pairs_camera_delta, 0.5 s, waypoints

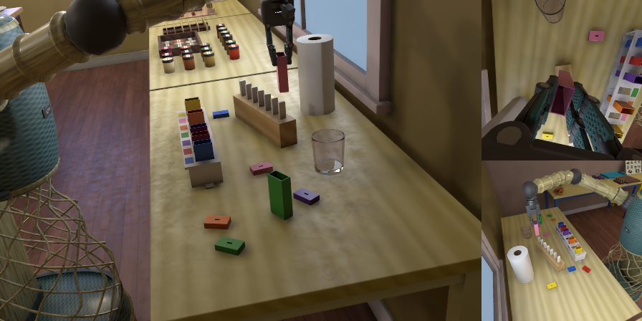R 104 -272 1302, 11 89 45, -99 11 2, 24. Camera 604, -11 -89 -45

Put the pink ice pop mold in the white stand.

position x=-90 y=-15 z=+32 rotation rx=-3.4 ry=-29.8 rz=-14.4 grip=-5
